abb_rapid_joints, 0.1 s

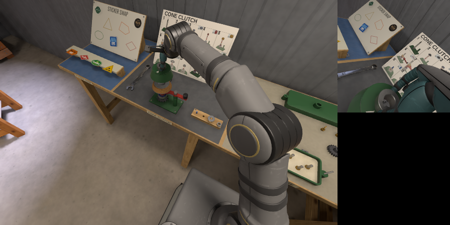R joints -40 32 18 64 -17 47 35, 422 474 1054, -12 21 -97, 87 49 0, 19, tips 13 17 105, 13 60 105, 6 38 52. Torso joints 500. Base. Camera 1 196 1459, 48 28 -83, 50 -87 0
MoveAbsJ [-40.0,31.6,17.7,64.5,-16.8,46.5,34.6], vmax, fine, tool0;
g_MoveTo 19.3;
Set_thumb [12.8,17.2,104.7];
Set_index [12.8,60.4,105.3];
Set_middle [5.6,37.6,52.5];
Set_torso [499.6];
Set_base [0.0,0.0,0.0];

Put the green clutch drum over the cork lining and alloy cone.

MoveAbsJ [-40.1,31.8,17.2,68.0,-17.3,42.8,35.5], vmax, fine, tool0;
g_MoveTo 3.8;
Set_thumb [14.6,37.2,99.6];
Set_index [15.4,41.1,99.4];
Set_middle [5.7,37.7,52.4];
Set_base [0.0,-0.1,0.0];
